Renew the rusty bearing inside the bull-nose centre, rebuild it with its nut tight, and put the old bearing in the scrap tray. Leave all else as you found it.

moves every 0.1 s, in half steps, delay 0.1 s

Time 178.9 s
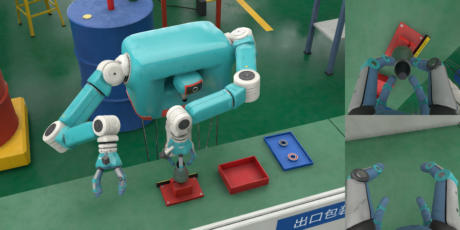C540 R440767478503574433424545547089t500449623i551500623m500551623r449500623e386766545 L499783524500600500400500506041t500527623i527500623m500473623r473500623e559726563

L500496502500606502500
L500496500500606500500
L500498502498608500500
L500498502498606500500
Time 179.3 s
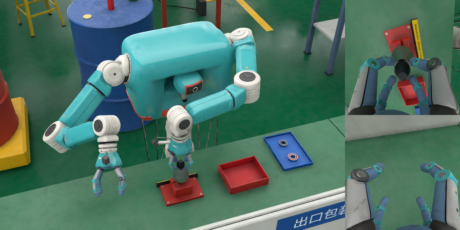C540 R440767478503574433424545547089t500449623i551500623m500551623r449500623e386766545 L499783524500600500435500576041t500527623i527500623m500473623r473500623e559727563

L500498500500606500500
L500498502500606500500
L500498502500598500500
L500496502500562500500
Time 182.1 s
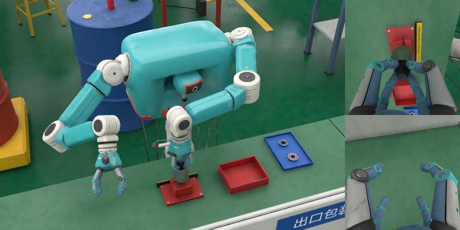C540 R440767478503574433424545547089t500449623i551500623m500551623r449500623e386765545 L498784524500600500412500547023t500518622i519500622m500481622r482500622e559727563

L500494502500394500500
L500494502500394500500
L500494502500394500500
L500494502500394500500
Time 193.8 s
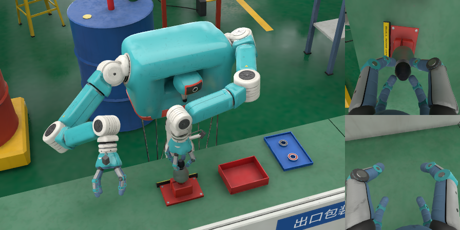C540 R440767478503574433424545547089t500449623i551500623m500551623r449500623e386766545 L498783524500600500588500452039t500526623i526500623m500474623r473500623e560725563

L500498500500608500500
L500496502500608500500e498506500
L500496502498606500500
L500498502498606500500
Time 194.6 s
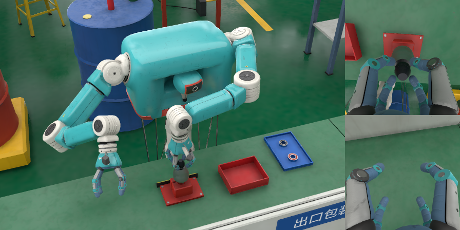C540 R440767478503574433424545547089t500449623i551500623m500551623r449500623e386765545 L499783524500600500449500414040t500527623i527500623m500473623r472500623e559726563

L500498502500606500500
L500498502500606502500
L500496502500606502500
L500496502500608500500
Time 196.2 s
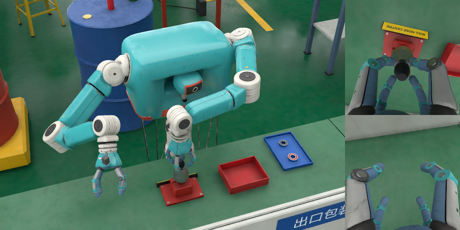C540 R440767478503574433424545547089t500449623i551500623m500551623r449500623e386766545 L499783524500600500529500596040t500527623i527500623m500473623r472500623e560727563

L500496502500498500500t500497500i496500500m500504500r504500500
Lt500496500i495500500m500505500
L500496500498496500500i495500500r504500500
Lt500496500i495500500m500505500r505500500
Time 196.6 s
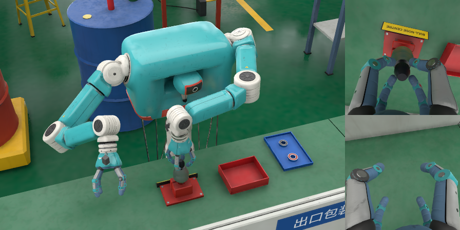C540 R440767478503574433424545547089t500449623i551500623m500551623r449500623e386766545 L499783524500600501529500596036t500525623i525500623m500475623r474500623e560727563

L500498502500496500500t500496500i495500500m500505500
L500498502500488500500i495500500m500505500r504500500
L500498502500454500500t500496501i499500500m500501500r505500500
L500498502500416500500t500501500r505500500
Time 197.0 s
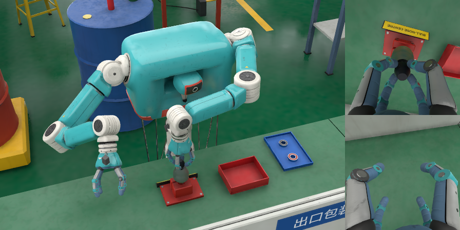C540 R440767478503574433424545547089t500449623i551500623m500551623r449500623e386766545 L498783524500600500523500597028t500521623i520500624m500479624r479500623e560727563

L500498502500396500500t500495497i489500495m500511495r509500496
L500498502500394500500t500483490i471500483m500529483r525500485
L500496502500394500500t500476486i464500475m500536476r533500477
L500496502500392500500m500534477r531500478e498506500
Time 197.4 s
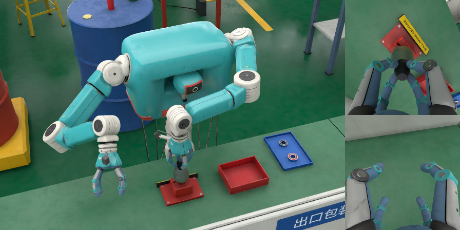C540 R440767478503574433424545547089t500449623i551500623m500551623r449500623e386766545 L499783524500600500455500589025t500519622i519500623m500481623r481500623e559726563

L500494502500392500500t500478487i466500476m500533477r531500478
L500494502500394500500
L500494502500392500500t500477485i465500474m500534475r533500476
L500494502500392500500t500478486i466500475m500534476r532500477
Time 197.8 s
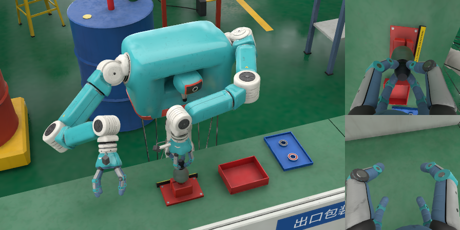C540 R440767478503574433424545547089t500449623i551500623m500551623r449500623e386765545 L498783524500600500404500529023t500518622i518500623m500482623r482500622e559727563

L500494502500394500500t500479487i467500477m500533477r531500478
L500494502500394500500t500476484i463500472m500536473r534500474
L500494502500394500500t500473481i460500467m500539468r537500469
L500494502500394500500t500471478i458500462m500542463r540500464
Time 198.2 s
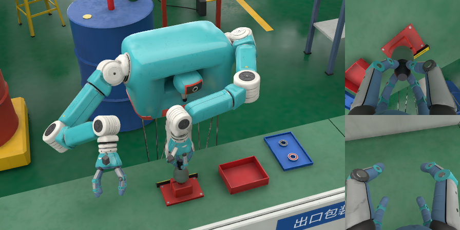C540 R440767478503574433424545547089t500449623i551500623m500551623r449500623e386765545 L498783524500600500413500451023t500518622i518500623m500482622r482500622e559726563

L500492502500394500500
L499492504500392500500t500471479
L499492504500392500500
L499492504500394500500
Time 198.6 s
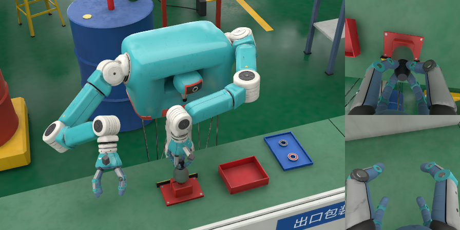C540 R440767478503574433424545547089t500449623i551500623m500551623r449500623e386765545 L499783524500600500475500403023t500518621i518500623m500482622r482500622e559726563

L499492504500394500500e502502500
L499492504500394500500e504504501
L500492502500394500500
L500492502500392500500
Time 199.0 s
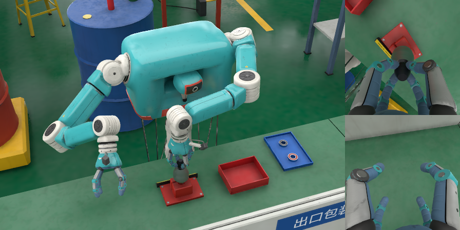C540 R440767478503574433424545547089t500449623i551500623m500551623r449500623e386766545 L499783524500600500553500415023t500518621i518500623m500482622r482500622e559726563

L499492504500394500500
L500492502500394500500
L500494502500392500500
L500496502500400498500
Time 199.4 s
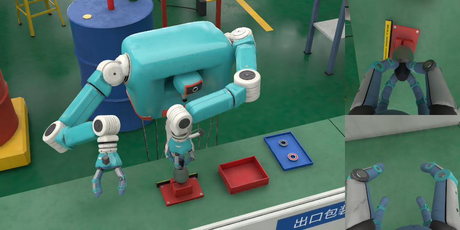C540 R440767478503574433424545547089t500449623i551500623m500551623r449500623e386766545 L498782524500600500598500479023t500518621i518500623m500482622r482500622e559725563

L500498502500438498500
L500498502500478500500
Lt500473481i460500466m501540467r538500468
Lt500478487i466500475m501534476r532500477
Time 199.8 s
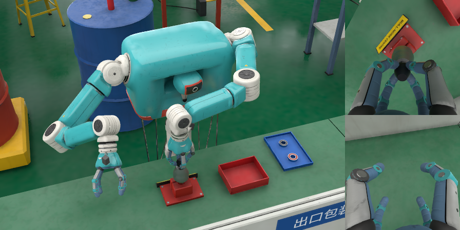C540 R440767478503574433424545547089t500449623i551500623m500551623r449500623e386766545 L498782524500600500596500527023t500518621i518500623m500482622r482500622e559725563

R503496505t500504500i497500500m500496500r504500500 L500494502t500479488i467500477m501533478r531500479
R515498514506500499500t500506500i493500500m500493500r507500500e502486490 L500480502m501533478
R531500528512500501500t500518498i475500497m500475497r525500497e505472479 L502466502m501533477
R551504545520500503500t500503500i494500500m500494500r506500500e514458464 L504458509
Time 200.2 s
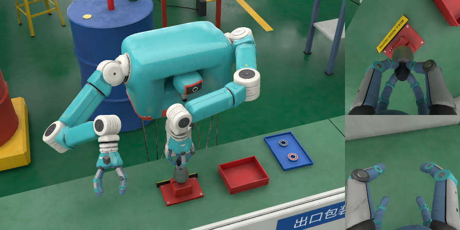C540 R442767479504576435424545548084t500452623i549500623m500549623r451500623e386765544 L498780524500600500596500527023t500518622i518500623m500482623r482500622e559724563

R571506557526500502500t500497500i504500500m500504500r496500500e529450453 L510462521500504500500t500476484i464500472m501536473r534500474
R579506565530500503500e543448448 L527476543500514500500t500473481i461500467m501539468r537500469
R583508568532500503500e553454448 L544494568500522500500t500471478i458500462m501541463r540500464
R585508569533500501500e565456451 L550512579500524500500t500471479m501541463e583516505
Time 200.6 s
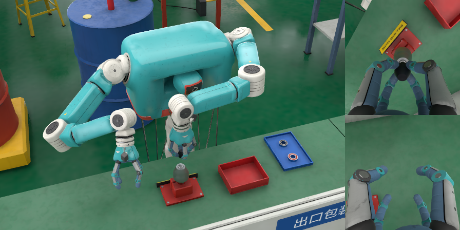C540 R456769491503586449424534555076t500454623i544500623m500544623r456500623e392754534 L501773529500600500598500522023t500518622i518500623m500482623r482500622e565720563

R587508569533500501500e568454454 L547524581500526500500m501542463r540500465
R585508569531500501500e571454461 L543542573500528500500m501542463
R583508568531500501500e571456467 L538558566500530498500
R583508568532500503500e578456471 L535570561500530498500
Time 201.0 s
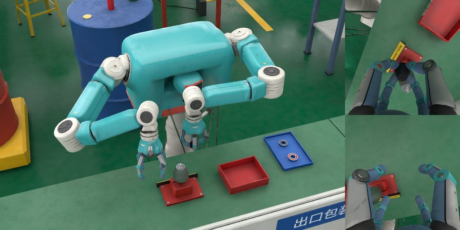C540 R476771506501596471424520561081t500453623i547500623m500547623r453500623e407744524 L512780545500600500600500502023t500518621i518500623m500482622r482500622e582724565

R581510566532500503500e577458477 L534576559500530500500
R573516558529502500500e563470486 L533578553502530500500
R559524548523502499500e555488492 L527580545502528500500
R534530530513500499500 L517578533500518500500
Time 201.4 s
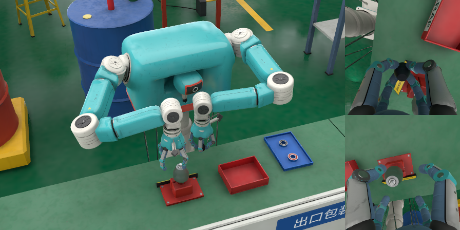C540 R494775520500600494424504565081t500453623i547500623m500548623r452500623e423735518 L520796557500600500598500479023t500518621i518500623m500482622r482500622e591733567

R513530513 L510572521t500473482i460499467m501540467r538499469
R503516505 L504554509t500478487i465499475m501534475r533499477
L499538504t500480488i467499477m501533477r531499478
R498498502500500500500 L500518502t500477485i464499472m501536473r534499474
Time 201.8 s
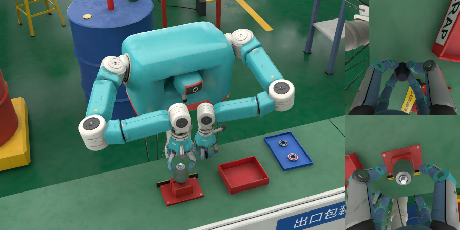C540 R499781524500600500424500565081t500453623i547500623m500548623r452500623e427738518 L523812562500600500596500471023t500518621i518500623m500482623r482500622e594743570

Lt500474482i461499467m501539468r537499469
Lt500471479i458499462m501542463r540499464
Lm501542463r540499465
R500500502t500504500i496500500m500496500r504500500 L500498502m501541463r540499465
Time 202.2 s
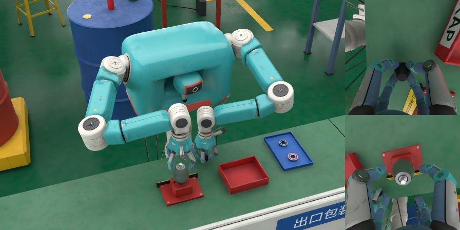C540 R498781524500600500424500565081t500453623i547500623m500548623r452500623e427738518 L523815562500600500596500472023t500518621i518500623m500482622r482500622e593745570

R500514500t500505500i495500500m500495500r505500500 L500510500m501541463r540499465
R498530498t500505500 L498522500m501541463r540499465
R498548498t500505500i495500500m500495500r505500500 L498524502i459499463m501541463r540499465
R498558500t500505500i495500500m500495500r505500500 L500520502i459499463m501541463r540499465
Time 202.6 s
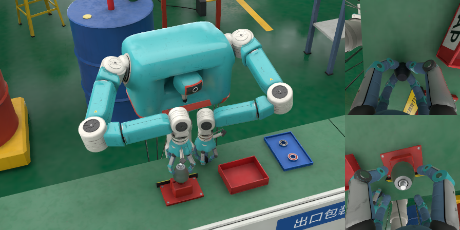C540 R498786523500600500424500565072t500457623i543500623m500543623r457500623e427740518 L523819562500600500596500472023t500518621i518500623m500482622r482500622e593747570

R500548502t500505500i495500500m500495500r505500500 L500510502i458499463m501541463r540499465
R500534502t500505500i495500500m500495500r505500500 Li458499463m501541463r540499465
R500516502t500505500i495500500m500495500r505500500 Li458499463m501541463r540499465
R500504502t500505500i495500500m500495500r505500500 L500498502m501541463
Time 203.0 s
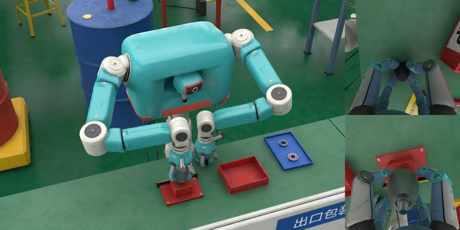C540 R498796523500600500424500565061t500463623i538500623m500538623r462500623e426745519 L523821562500600500596500472023t500518621i518500623m500482622r482500622e593749570

R500498502500502500500t500505500i495500500m500495500r505500500 Lm501541463
Rt500501500i495500500m500498500r505500500 Lm501541463
R500496502500502500500t500501500i498500500r502500500 Lm501541463
R500496502500502500500t500515495i479500493m500479493r520500493 Lm501541463
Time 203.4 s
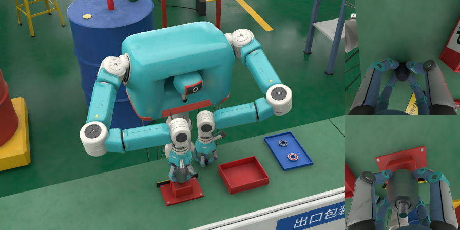C540 R498796523500600500424500566056t500466624i535500624m500536624r465500624e426746520 L523821562500600500596500472023t500518621i518500623m500482622r482500622e593749570

R500496502500504500500t500528487i462500481m500462481r538500481 Lm501541463
Rt500536479i453500468m500452468r547500468 Lm501541463
R500496502t500535480i454500469m500454469r546500469 Lm502541463
Rt500534481m500454470 Li459499462m502541463
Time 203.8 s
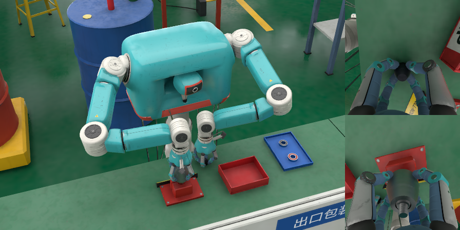C540 R498796523500600500426500567051t500469622i533500623m500534623r467500623e426746520 L523821562500600500596500472023t500518621i518500623m500482622r482500622e593749570

Ri455500471r545500470 Li459499462m502541463
Lm502541463r540499464
Li459499463m502541463r540499465
Li459499463m502541463r540499465
Li459499463m502541463r540499465
Li459499463m502541463r540499465
Li459499463m502541463r540499465
Li459499463m502541463r540499465
Li459499463m502541463r540499465
Li459499463m502541463r540499465
R501492504 Lt500484491i475499485m501525485r524499486
R505488505 Lt500501500i499500500m500501500r501500500
R507482506 Lt500501500i501500500m500499500r499500500
R507478506 Lt500502500i502500500m500498500r498500500
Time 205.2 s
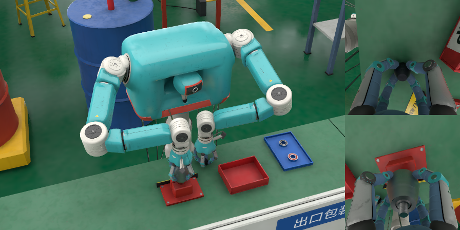C540 R499796523500600500426499567051t500469622i533500623m500534623r468500623e427746520 L523821562500600501596500472024t500519622i519500623m500481623r481500622e593749570

R507474506 Lt500503500i503500500m500497500r497500500
R507472506 Lt500508500i509500500m500491500r492500500
R505472505 L501498504500502500500t500516501i519500500m500482500r483500500
R505474505 Lt500513501i515500500m500485500r486500500
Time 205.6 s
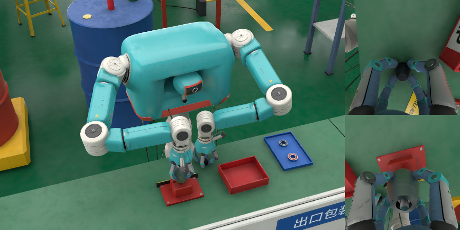C540 R499794523499600501426499567051t500469622i533500623m500534623r468500623e427745519 L523821562500600500596500472032t500523622i522500623m500477623r477500623e593749570

R505472503 L500496502498502500500i510500500m500491500
R505468505 L500496502498502500500t500503500i503500500m500497500r496500500
R505462505 L499488504500502500500
R503454503 L501470504
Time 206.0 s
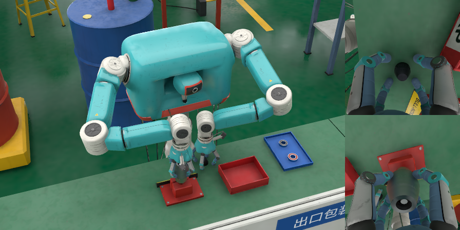C540 R499791523500600501426499567051t500469622i533500623m500534623r468500623e427743519 L523821562500600500595500470059t500536623i537500623m500464623r464500623e593748570

R502442502 L500448502
R500432502 L500430502e504454493
R493438496498500500500 L495420495500496500500e500444490
R486446491496500499500e486454497 L488416483500490500500e494450490
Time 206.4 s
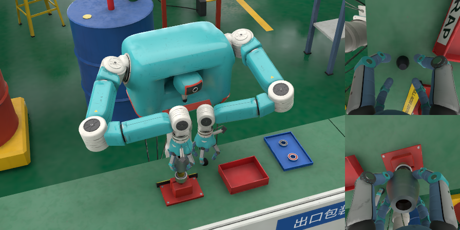C540 R499781523500600500426500567051t500469622i533500623m500534623r468500623e427738518 L523811562500600500595500470059t500536623i537500623m500464623r464500623e593742569

R470460477490500500500e465454500 L480416471500484500500
R451474454480500497500e443466506 L472416459500476500500
R434486438475498494500e423480513 L465418449500470500500
R425492432471498493500 L461418446500468500500
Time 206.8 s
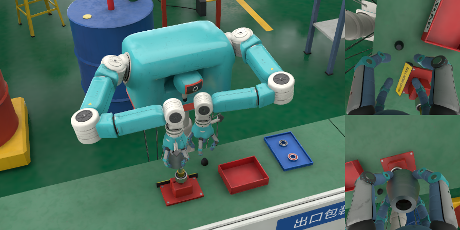C540 R493774517501600492426506567051t500469622i533500623m500534623r468500623e420729519 L519793555500600500598500482059t500536623i537500623m500464623r464500623e590732567

R426490430468498495500 L462424440500468500500
R425492434470498495500 L460440440500470500500
R428488430470498495500 L454456430500472500500
R426490430468500495500 L448474422500472500500
